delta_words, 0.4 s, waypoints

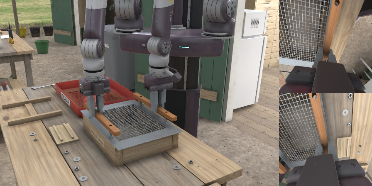R -154 417 949, -1 100 -1, -87 -1 -49, 19. L 65 417 994, -1 100 -1, 87 1 49, 19. Base. Camera 532, 0 34 94, 100 0 0

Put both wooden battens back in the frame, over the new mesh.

R right 1 down 5 tipaway 0 close 19 L down 5 tipaway 0 close 19 B500500500
